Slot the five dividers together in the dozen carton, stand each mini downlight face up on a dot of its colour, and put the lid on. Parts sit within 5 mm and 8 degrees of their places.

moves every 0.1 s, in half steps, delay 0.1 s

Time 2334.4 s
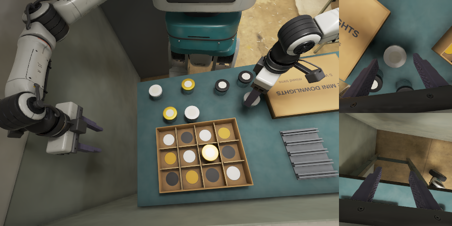C566 R416625279500600500491500600063e398566352 L556637319500600500436500423080e628550329

L528416476
L532406473
L530412475
L526426480502500498500
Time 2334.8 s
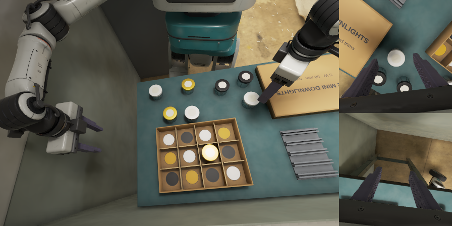C566 R416625279500600500491500600063e398566352 L562619314500600500436499423080e634548337

L518444486
L512464490
L506482494
hold
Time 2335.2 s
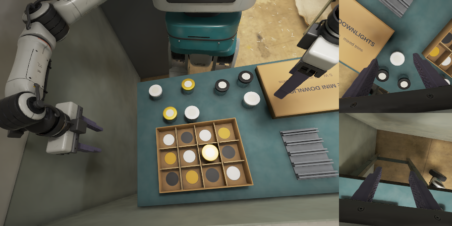C566 R416625279500600500491500600063e398566352 L566606311500600500436500423080e635546340

hold
hold
hold
hold
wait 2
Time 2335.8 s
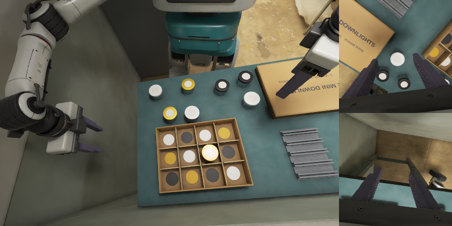C566 R416625279500600500491500600063e398566352 L566606310500600500436501423080e635546340

hold
L494514506
L486532512e498498496
L478554518e494500490
L470570523e488502480
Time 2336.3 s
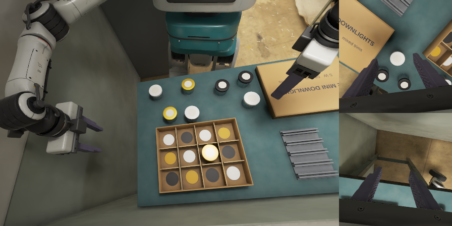C566 R416625279500600500491500600063e398566352 L564611312500600500436500423080e634546339

L466584527
L466590529
L472586524
L478574518500498502500
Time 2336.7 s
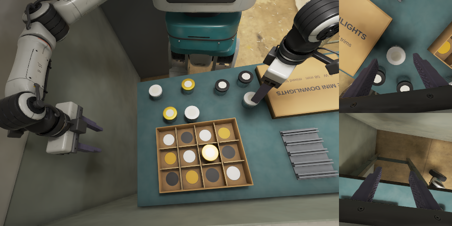C566 R416625279500600500491500600063e398566351 L557629318501600501436501423080e630547333

L486556510e484510478
L494540506
L498520502
hold
